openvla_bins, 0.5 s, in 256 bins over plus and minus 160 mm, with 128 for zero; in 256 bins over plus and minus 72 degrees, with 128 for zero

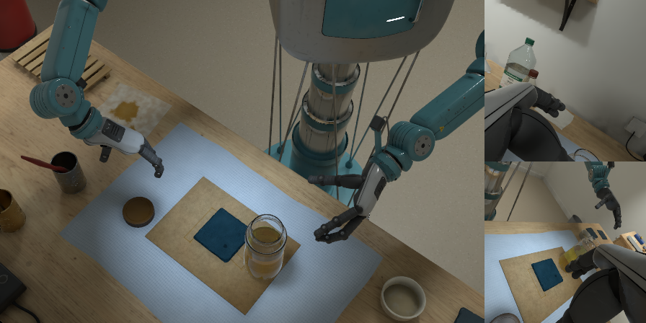R -228 3 1138, -2 55 84, 98 18 -10, 96, tips 15 -12 123, 21 106 124, 4 106 125. L 143 85 1055, -93 23 27, -5 -84 54, 96, tips 15 12 123, 21 -106 124, 4 -106 125. Camera 1182, 2 -55 -84

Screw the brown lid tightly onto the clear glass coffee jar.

121 128 132 128 123 120 255 128 128 128 128 128 128 128 128 128 121 134 133 128 122 133 255 128 128 128 128 128 128 128 128 128
